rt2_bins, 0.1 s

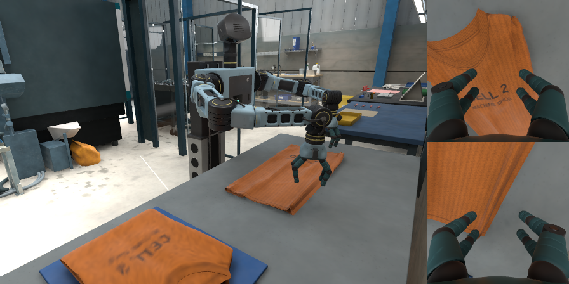R 540 -208 91, -3 0 -100, 90 43 -3, 68, tips 18 -42 131, 19 42 131, -19 42 131, -19 -42 131. L 462 234 92, -2 0 -100, 93 -37 -2, 68, tips 19 42 131, 19 -42 131, -19 -43 131, -19 42 131. Base. Camera 794 -1022 486, -61 73 -31, 77 64 -2

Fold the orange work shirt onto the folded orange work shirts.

0 127 137 127 128 128 139 98 128 128 128 128 128 128 128 128 128 128 128 128 120 120 128 127 128 118 96 128 128 128 128 128 128 128 128 128 128 128 128 128 128 128
